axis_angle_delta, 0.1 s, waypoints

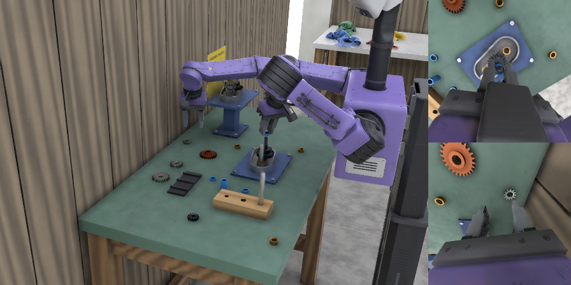R 671 -116 96, 4 -19 -98, 98 21 0, 47. L 379 -40 141, 24 -27 -93, -75 -66 0, 21. Base. Camera 96 1508 807, 26 -87 -42, -95 -30 2

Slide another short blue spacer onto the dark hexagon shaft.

right position: 0.7 -0.2 -1.8; rotation: -0.10 -0.04 0.99 12.6
left position: 0.0 0.1 0.0; rotation: -0.96 0.07 -0.28 0.2; gripper: 1.8
